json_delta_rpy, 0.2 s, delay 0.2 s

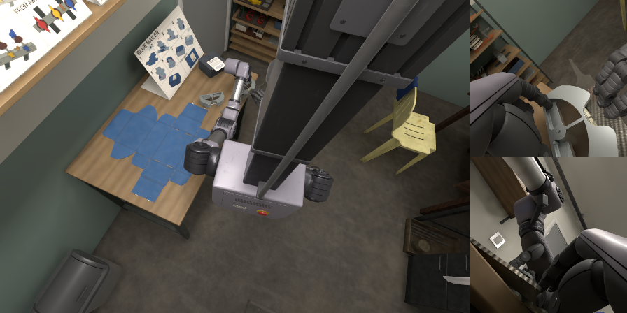R 652 75 838, 61 79 -6, -1 9 100, 0, tips 15 39 124, 21 53 125, 5 53 125, -11 54 122, -29 50 109. L 698 143 855, 2 0 -100, -87 50 -2, 55, tips 16 0 125, 25 -97 126, 5 -43 74, -11 -40 66, -27 -37 60. Base. Camera -300 98 1940, 43 -1 -90, 20 -97 10

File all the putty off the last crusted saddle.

{"right": {"position": {"x": 6.3, "y": -5.1, "z": -0.1}}, "left": {"grip": 0.86, "index": {"index_x": -1.0, "index_y": -0.9, "index_z": -0.6}}}
